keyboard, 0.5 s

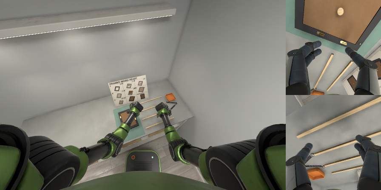R 220 953 400, -2 100 9, -100 -2 -5, 111, tips 0 -65 146, 12 64 147, -12 63 146. L -88 946 430, 0 100 -1, -63 1 78, 61, tips 0 40 145, 12 -39 147, -12 -39 147. Base. Head 0 55. Camera 1018, 0 82 57, 100 0 0

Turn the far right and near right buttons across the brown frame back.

L> d5 f17 w3 e5
